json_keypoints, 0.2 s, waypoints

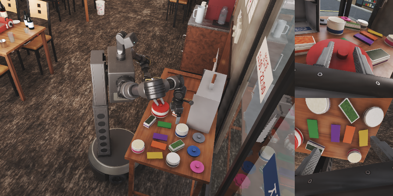R 384 -396 301, 0 0 -100, 0 -100 0, 110. L 371 -49 94, 31 -94 -14, -95 -31 0, 43. Base. Camera -28 -1447 1411, 15 74 -66, 99 -14 7
{"right": {"points": [383.5, -395.9, 420.7, 383.5, -330.9, 300.7, 383.5, -460.9, 300.7]}, "left": {"points": [334.6, 64.5, 109.9, 341.2, -58.3, 93.5, 401.3, -38.9, 93.6]}, "base": [0.0, 0.0, 0.000]}

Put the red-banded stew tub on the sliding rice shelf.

{"right": {"points": [383.5, -396.2, 420.7, 383.6, -331.2, 300.7, 383.5, -461.2, 300.7]}, "left": {"points": [335.1, 61.7, 102.3, 341.8, -61.0, 85.2, 401.9, -41.5, 85.6]}, "base": [0.0, 0.0, -0.001]}
